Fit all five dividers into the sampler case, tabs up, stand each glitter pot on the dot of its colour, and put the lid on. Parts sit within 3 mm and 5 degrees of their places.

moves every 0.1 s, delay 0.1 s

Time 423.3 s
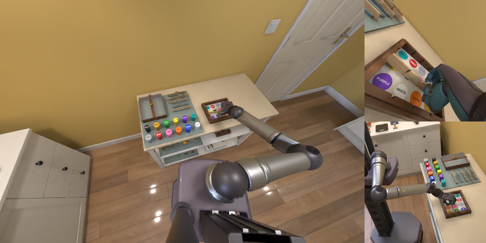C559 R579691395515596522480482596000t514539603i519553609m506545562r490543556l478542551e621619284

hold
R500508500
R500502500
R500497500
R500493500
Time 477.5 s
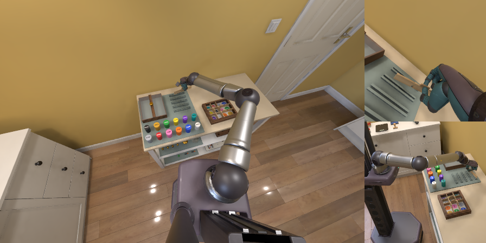C559 R502673436496599509458490590000t518537606i519551608m507543565r491540558l479540553e570599342

R552499477500476501500i505478481m500501498r499501499l500501498e550533473
R551499477500475501500e543537473
R550499477500475501500e536538473
R550499478500475501500m500501499r500502499
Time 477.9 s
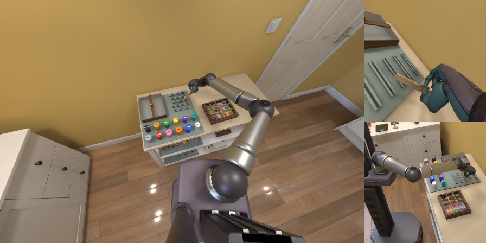C559 R519673428493599508435490575000t518537606i519551609m507544563r490541557l478541551e588608333

R551499478500475500500
R551500478500476500500
R551500478500476500500e513519485
R550500477499476500500e509516488
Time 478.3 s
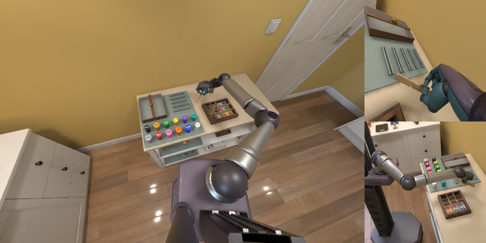C559 R536673421491599506417489554000t517537606i519551609m507545562r490543556l478542551e597618325

R550500477499475500500
R550500478499475500500
R550500478499476500500
R550500478499476500500
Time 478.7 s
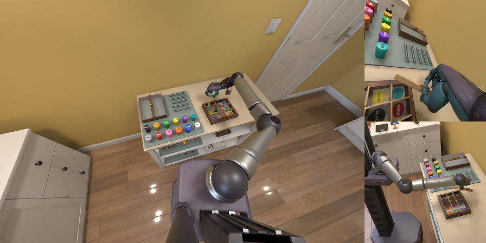C559 R553673414490599503405489529000t517537606i519551609m507545562r490543556l478542551e600622321

R550500477499476500500e495499506
R550500477499476500500
R550501478499476500500
R546503479499477499500
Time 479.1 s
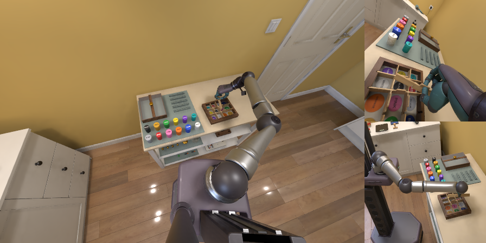C559 R570673407489599501401489502000t517537606i519551609m507545562r490543556l478542551e599621321

R539508482499480499500
R528512486499486499500
R516515491499492499500
R507514495
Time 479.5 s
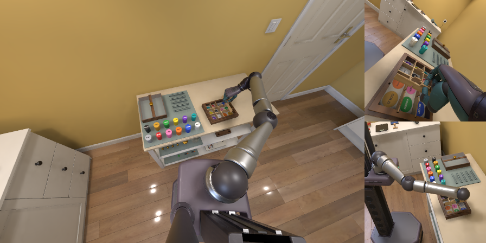C559 R582676401489599498402489481000t517537606i519551609m507545562r490543556l478542551e595619325

R502510498
R500506499
R500504499i505478479
hold
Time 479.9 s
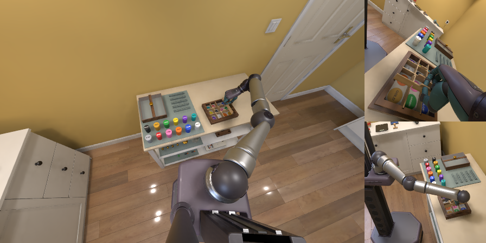C559 R583679401490599497403490479000t517537606i519551609m507545562r490543556l478542551e594621327

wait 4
R499499499
R498499499
hold
hold
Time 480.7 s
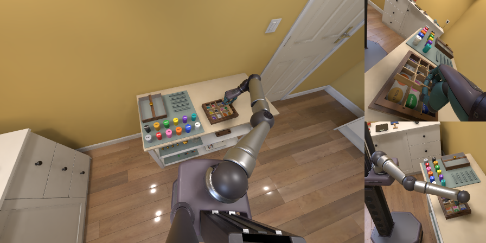C559 R583680401490599497403490479000t517537606i519551609m507545562r490543556l478542551e593621327

hold
R497501499501500502500
R495502500502499503500
R495504500
R496503500
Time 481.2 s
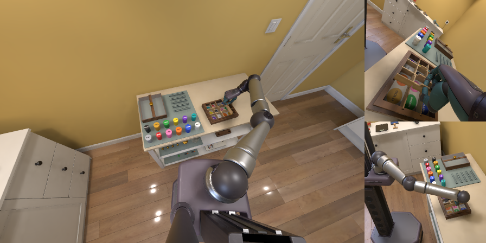C559 R582680401489599498403488479000t517537606i519551609m507545562r490543556l478542551e594622327

R498503499
R499503499
R499504499
R499505499
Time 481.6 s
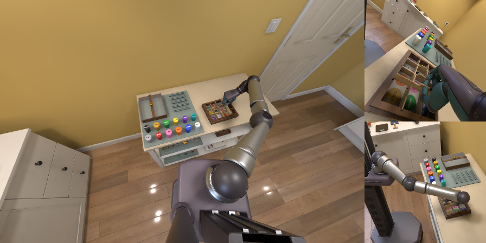C559 R582682401487599499403488478000t517537606i519551609m507545562r490543556l478542551e593622327

R499504499t503521486
R500503499
hold
R499502499
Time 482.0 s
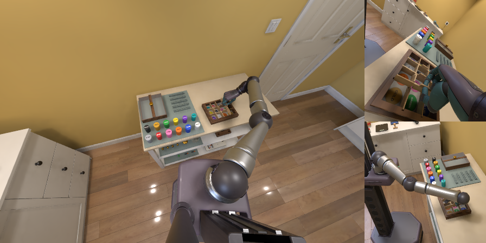C559 R582683401487599499403488478000t517537606i519551609m507545562r490543556l478542551e593623327

hold
hold
hold
hold
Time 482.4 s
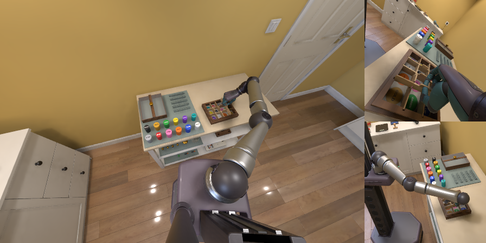C559 R582683401487599499403488478000t517537606i519551609m507545562r490543556l478542551e593623327

R499496500
R499492500499501499500
R499490500498501498500
R499491500496501497500
R499494499496501497500
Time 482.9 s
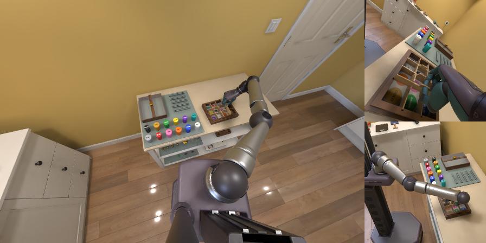C559 R582682401488599498403488479000t517537606i519551609m507545562r490543556l478542551e593622327

R499497499497501497500
R500499499
R500501499499500499500
hold
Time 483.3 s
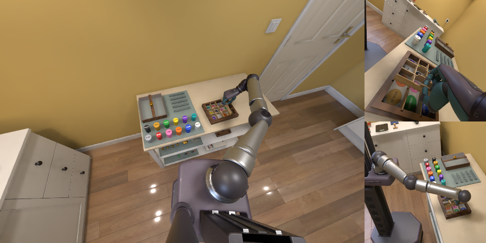C559 R582680401491599494402490480000t517537606i519551609m507545562r490543556l478542551e592621328

R499502499
hold
hold
hold
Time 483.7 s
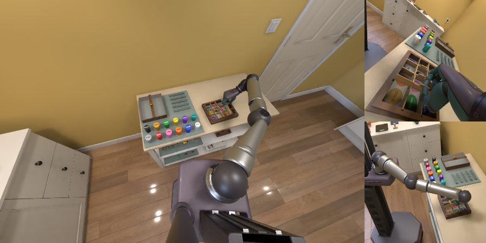C559 R582681401492599494402490480000t517537606i519551609m507545562r490543556l478542551e591621329

R500496498501500501500
R500494498502499502500
R500495498
R500499498502499501500
R500501499
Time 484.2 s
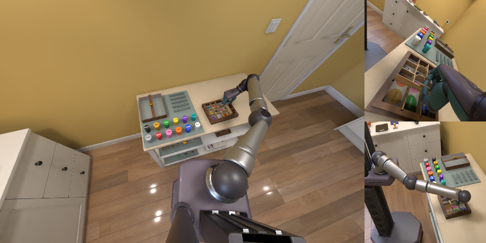C559 R582680401490599495403489479000t517537606i519551609m507545562r490543556l478542551e592621329

R500502499
hold
hold
hold
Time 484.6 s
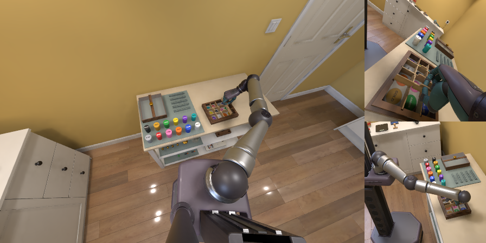C559 R582681401490599496403489479000t517537606i519551609m507545562r490543556l478542551e592621328

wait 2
R499500499
R499501499
R499502499
R500503499t504521487i506478478
R500504499
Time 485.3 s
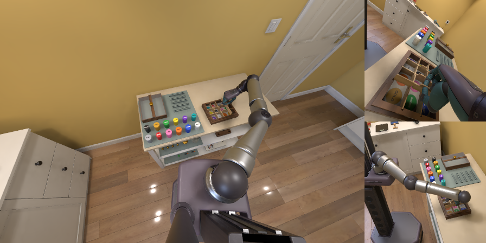C559 R582681401490599496403489479000t517537606i519551609m507545562r490543556l478542551e592621328

R500505499
R499504499
hold
R499501498
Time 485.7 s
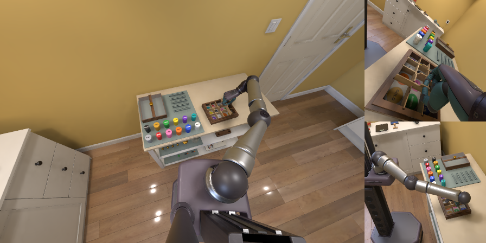C559 R582683401490599496403489479000t517536606i519551609m507545562r490543556l478542551e591622329

hold
hold
R499499499
hold
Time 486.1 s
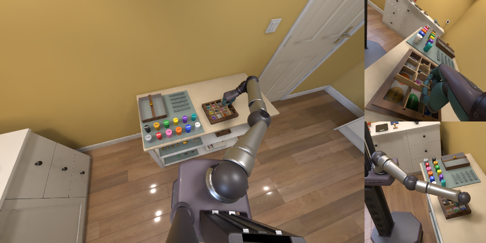C559 R582683401490599496403489479000t517536606i519551609m507545562r490543556l478542551e591622329

hold
R499505499
R500511499
R500516498
R500515498
R499510498
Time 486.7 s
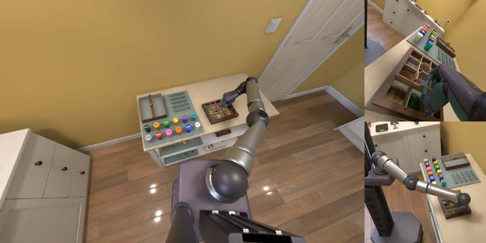C559 R582686401490599496403489479000t517536606i519551609m507545562r490543556l478542551e590624329

hold
hold
hold
Rt503516491i505482484
Rt501506497i502493495
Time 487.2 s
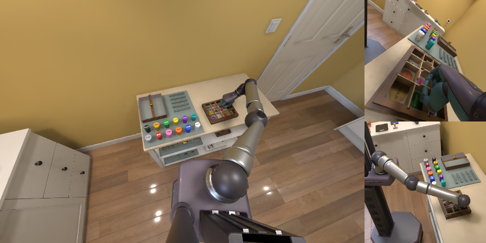C559 R582689401490599496403489479000t517536606i519551609m507545562r490543556l478542551e589625330

Rt500499500i500501500
Rt500497500i500503501
Rt500494500i499505501
Rt500490501i498514499m500499505r500498504l500499504
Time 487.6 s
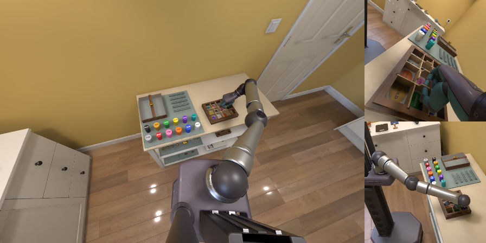C559 R582689401490599496403489479000t517535606i519552609m507545562r490543556l478542551e589625330

Rt500495500i499510498m500498507r500499504l500499503
Rt500501500m499499508r500498507l501498505
R500498499m499500506l500500503
R500491499m500500504r500500503l500500503
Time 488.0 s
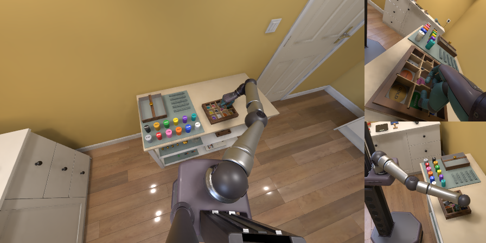C559 R582689401490599496403489479010t517529607i518564608m507543569r490541561l478540554e589625330

R500481499i500499500r500500502l500500503e504496498
R499469499m500500502r500500502l500500502
R499462498
R499464499r500500501l501500501
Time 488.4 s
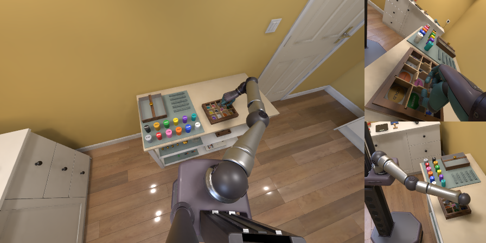C559 R582684401490599496403489479007t517531606i518563608m506543573r490540565l478540558e591623329

R500470499
R499482499
Rl500499501
R499497498
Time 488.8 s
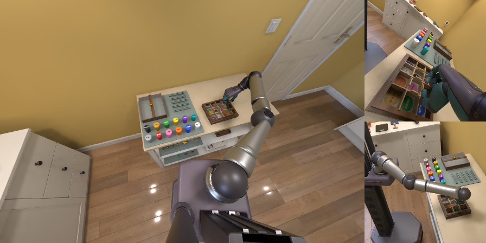C559 R582674401490599496403489479007t517531606i518563608m506543574r490540566l479540559e593619327

hold
hold
hold
Rt500499501i500501502m500500501
Rt501493509i499510511m499501511
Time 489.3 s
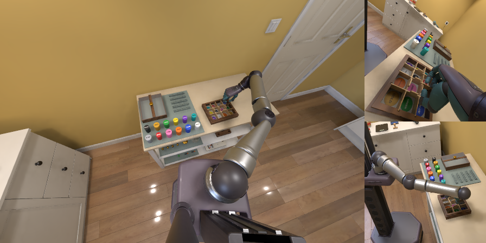C559 R582673401490599496403489479007t517531606i518563608m506543574r490540566l479539560e594618327

Rt501481516i499524517m498513533
Rt499467515i503535513m498542546
Rt498467507i506529504m499554536
Ri506513500m502547515
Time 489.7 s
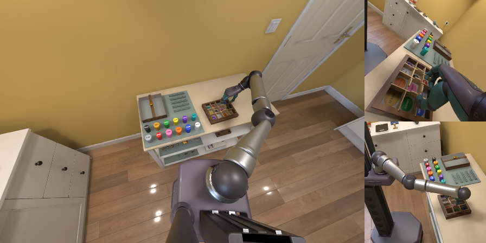C559 R582673401490599496403489479047t518511623i517590625m504558610r490540566l479539560e594618327

Rt498490499i504506499m502526502
Rt499495499
hold
hold
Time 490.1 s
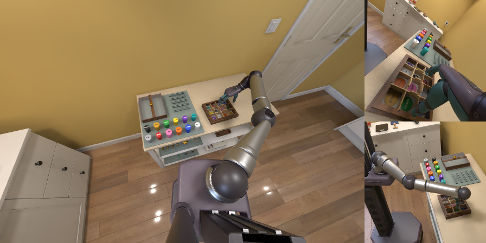C559 R582673401490599496403489479096t515488623i524605624m506606625r490540566l479539560e594618327

R493494497500502500500t500516501i500488501m501488500
R484490494500503500500
R468490488500505499500t500514501i500488500m500488500
R453494483501508499500t500511500i500489500m500488500e528509470
